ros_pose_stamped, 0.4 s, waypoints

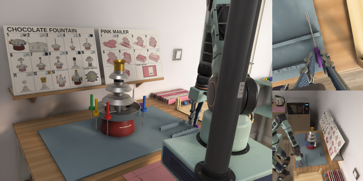R 426 -234 891, 12 2 -99, 18 -98 0, 17. Base. Camera -390 497 1358, 86 -42 -29, -42 -90 5
pose: {position: {x: 0.4264, y: -0.2344, z: 0.8914}, orientation: {x: -0.994, y: -0.088, z: -0.059, w: 0.006}}
gripper: {position: 0.0167}
base: {forward: 0.0000, left: 0.0000, turn_left: 0.000}

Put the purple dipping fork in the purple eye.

pose: {position: {x: 0.4268, y: -0.2344, z: 0.8859}, orientation: {x: -0.994, y: -0.089, z: -0.058, w: 0.007}}
